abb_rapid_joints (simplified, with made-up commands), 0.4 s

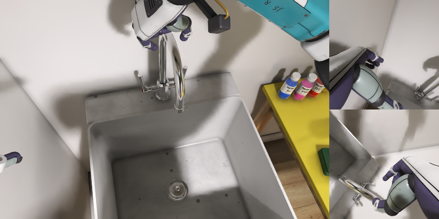R joints 100 72 -66 100 -95 101 158, 461 -423 745, -4 -48 -88, 74 58 -35, 25, tips 15 17 122, 15 78 123, 6 36 87, -8 31 78, -18 32 70. L joints 145 13 -142 97 15 8 -167, 559 -101 782, -7 -77 -63, -100 7 3, 93, tips 15 10 122, 21 -103 119, 4 -105 123, -13 -106 119, -28 -102 98. Torso joints 507. Camera 265 -99 1117, 27 -44 -86, -84 -54 0
T_ROB_R: MoveAbsJ [99.6,72.1,-65.6,100.0,-95.1,100.6,157.9], v10, fine, tool0;
T_ROB_R: g_MoveTo 25.1;
T_ROB_R: Set_thumb [14.7,17.3,121.8];
T_ROB_R: Set_index [15.1,78.4,122.6];
T_ROB_R: Set_middle [6.1,36.5,86.7];
T_ROB_R: Set_ring [-8.5,31.4,78.0];
T_ROB_R: Set_little [-18.1,32.4,70.1];
T_ROB_L: MoveAbsJ [145.3,13.1,-142.4,97.3,15.1,7.5,-167.3], v10, fine, tool0;
T_ROB_L: g_MoveTo 93.1;
T_ROB_L: Set_thumb [15.0,9.8,122.0];
T_ROB_L: Set_index [21.3,-103.4,119.1];
T_ROB_L: Set_middle [4.0,-104.9,122.9];
T_ROB_L: Set_ring [-12.6,-105.6,119.4];
T_ROB_L: Set_little [-28.4,-101.5,98.4];
Set_torso [507.1];

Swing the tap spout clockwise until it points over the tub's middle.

Stop;
